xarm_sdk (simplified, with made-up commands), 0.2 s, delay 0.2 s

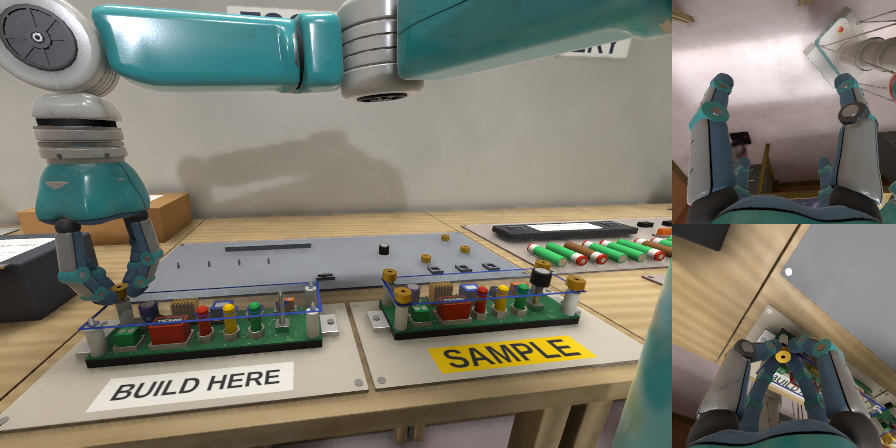R 486 -97 910, 0 0 -100, -73 -69 0, 15, tips 0 -13 123, 15 0 123, 0 15 123, -16 0 123. L 311 399 1148, 0 0 -100, 0 -100 0, 126, tips 0 73 123, 73 0 123, 0 -73 123, -73 0 123. Base. Head -46 17. Camera 142 -67 1056, 67 -69 -29, -72 -70 0
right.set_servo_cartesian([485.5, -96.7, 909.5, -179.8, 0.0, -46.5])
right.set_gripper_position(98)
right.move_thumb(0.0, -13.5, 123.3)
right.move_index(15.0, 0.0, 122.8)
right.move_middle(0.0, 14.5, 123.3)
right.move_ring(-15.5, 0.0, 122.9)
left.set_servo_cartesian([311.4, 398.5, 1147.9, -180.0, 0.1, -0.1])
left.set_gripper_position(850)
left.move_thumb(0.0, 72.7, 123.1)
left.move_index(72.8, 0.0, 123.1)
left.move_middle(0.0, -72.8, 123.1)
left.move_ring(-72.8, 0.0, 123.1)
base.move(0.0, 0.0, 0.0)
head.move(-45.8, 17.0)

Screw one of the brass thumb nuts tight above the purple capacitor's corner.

right.set_servo_cartesian([485.3, -97.4, 909.6, -179.8, 0.0, -46.3])
right.set_gripper_position(0)
right.move_thumb(0.0, -0.8, 116.0)
right.move_index(-1.8, 0.0, 113.4)
right.move_middle(0.0, -3.3, 113.3)
right.move_ring(1.6, 0.0, 113.7)
